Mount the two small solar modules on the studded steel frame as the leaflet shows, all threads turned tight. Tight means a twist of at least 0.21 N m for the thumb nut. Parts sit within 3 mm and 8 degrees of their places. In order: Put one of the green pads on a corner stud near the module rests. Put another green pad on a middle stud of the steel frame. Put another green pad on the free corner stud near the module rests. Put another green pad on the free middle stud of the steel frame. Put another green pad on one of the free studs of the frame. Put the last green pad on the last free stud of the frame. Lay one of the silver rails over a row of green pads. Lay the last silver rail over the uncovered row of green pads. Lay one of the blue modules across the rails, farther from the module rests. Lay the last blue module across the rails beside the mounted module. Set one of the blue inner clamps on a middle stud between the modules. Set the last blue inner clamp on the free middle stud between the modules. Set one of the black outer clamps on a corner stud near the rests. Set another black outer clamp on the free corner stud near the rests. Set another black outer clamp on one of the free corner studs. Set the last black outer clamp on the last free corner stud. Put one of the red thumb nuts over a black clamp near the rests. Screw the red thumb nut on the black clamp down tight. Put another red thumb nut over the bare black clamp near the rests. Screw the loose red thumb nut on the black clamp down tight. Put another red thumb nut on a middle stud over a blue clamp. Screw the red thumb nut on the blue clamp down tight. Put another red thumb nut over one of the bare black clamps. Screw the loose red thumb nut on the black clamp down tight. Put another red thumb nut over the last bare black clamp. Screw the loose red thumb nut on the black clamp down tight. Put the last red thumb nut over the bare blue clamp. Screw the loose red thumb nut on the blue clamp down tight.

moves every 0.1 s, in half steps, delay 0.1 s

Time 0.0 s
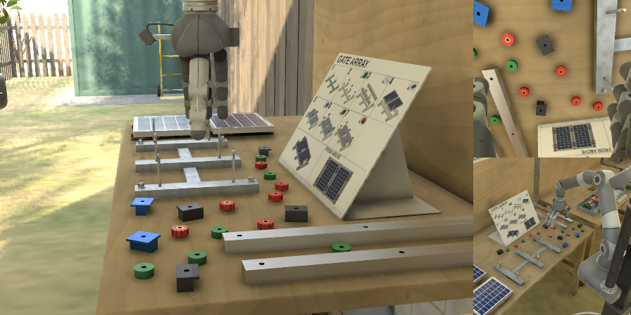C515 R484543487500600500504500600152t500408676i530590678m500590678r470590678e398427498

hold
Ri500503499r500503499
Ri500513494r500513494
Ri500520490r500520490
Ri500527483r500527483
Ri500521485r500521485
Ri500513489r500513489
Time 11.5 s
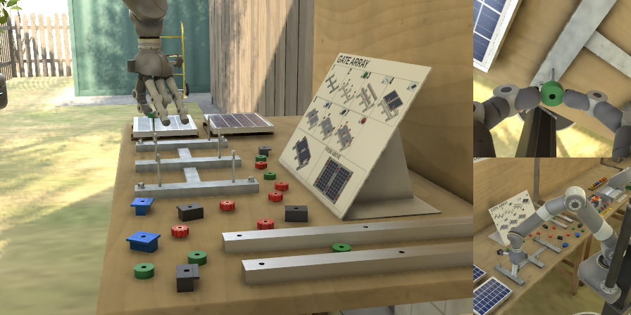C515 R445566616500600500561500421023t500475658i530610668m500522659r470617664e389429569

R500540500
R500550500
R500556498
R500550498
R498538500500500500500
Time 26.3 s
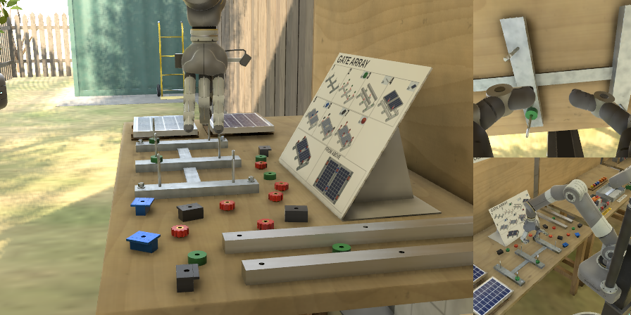C515 R487558554500600499502499400037t500469658i530621660m500530660r470625657e406432551

R619530460502490498500
R602552465500494498500i500503497
R581570474
R548566487
R519548494i500503497
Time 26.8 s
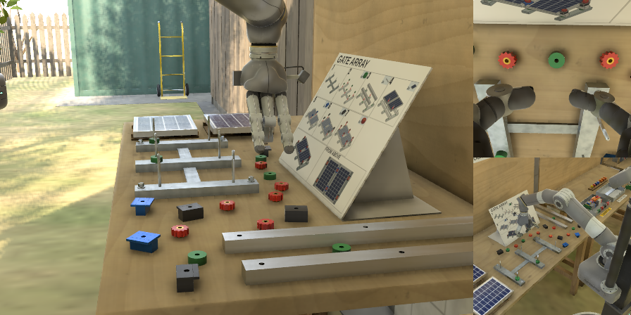C515 R516569544499600499513500401037t500469658i530620661m500530660r470625657e428457545

R502524500500500496500
Ri500503497
Ri500503497
R500500500i500506494
R500502500
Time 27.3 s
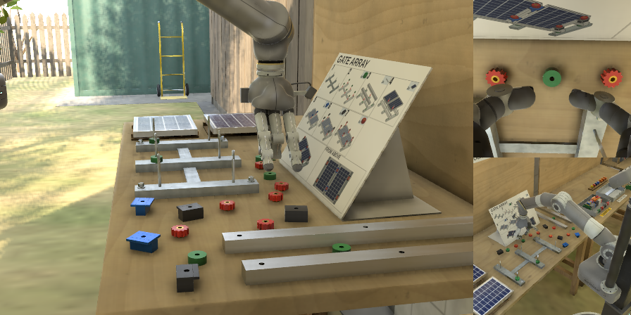C515 R519575544500600500513500401037t500469658i530618663m500530660r470625657e430461545

R500514500
R500528500
R500544498
R502550498
R500542500
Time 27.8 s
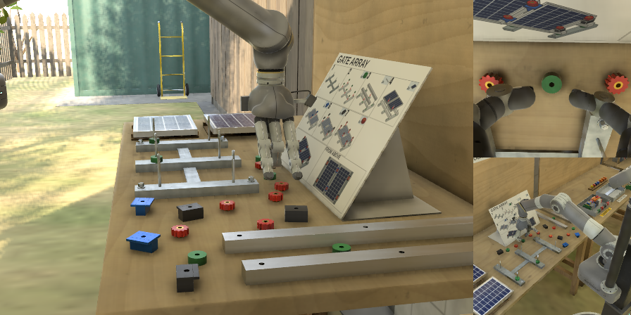C515 R519581544500600500513500401037t500469658i530619662m500530660r470625657e432464545

R500526500
R498514500
hold
Ri500506494
Rt500504500m500496500
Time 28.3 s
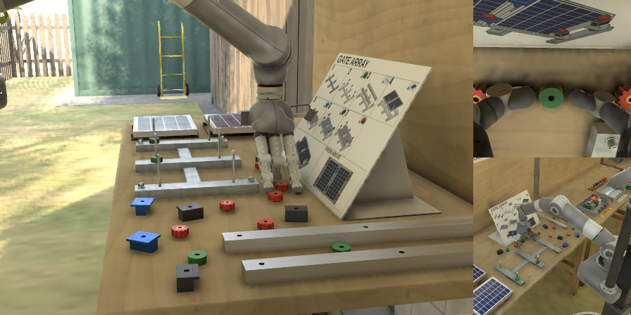C515 R519588544501600499513499401037t500469658i530619662m500529660r470625657e434468545

Rt500505500i500505495m500490500
Rm500495500
R500502498m500496500
Rt500502500m500497500
Rt500503500
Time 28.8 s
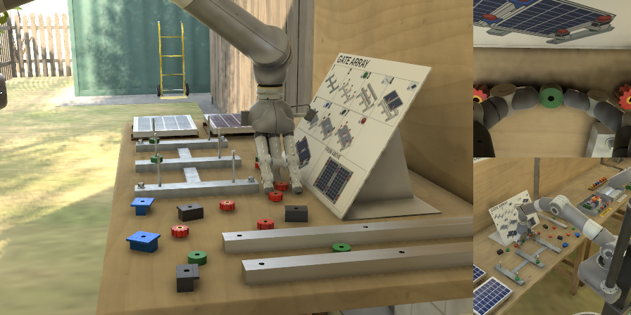C515 R519588544501600500513500401026t500473657i530620661m500523660r470625657e434468545

Rt500499500m500499500
Rt500500499i500502498m500498499r500495504
Ri500501500r500493506
Rt500502500i500499501m500497499r500493506
Ri500498501r500493506
Ri500497502r500493505
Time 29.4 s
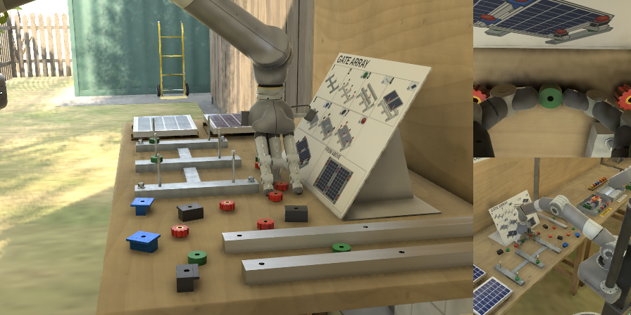C515 R519588543501600499513499401025t500473657i530620661m500521659r470620661e434468545

Ri500496503r500495504
R498502502i500494505
R498496502i500494505r500494504
R498486502i500496503m500497499r500496503
R498464504i500500499r500496503
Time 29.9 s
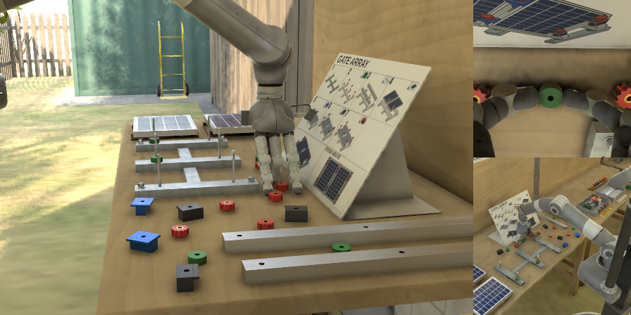C515 R519587543501600499513499401024t500474658i530616664m500521660r470616664e433468545

R495442512i500502499r500497502
R481430542i500498501e473450511
R464428579
R455434600
R452442608
